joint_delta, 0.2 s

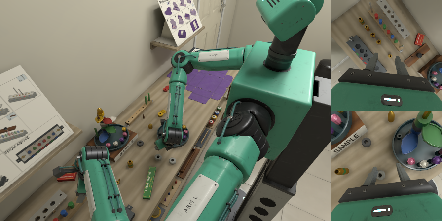R joints 78 -8 -125 97 53 -84 -33, 441 70 74, 44 -23 -87, -46 -89 0, 56. L joints 51 83 -64 117 55 -75 -99, 514 515 254, 33 27 -90, 65 -76 1, 51. Torso joints 784. Base. Camera 72 670 975, 37 -64 -67, -87 -49 0

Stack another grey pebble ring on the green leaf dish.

R487497495507453517440501 L500500500500500501500500 B500500500
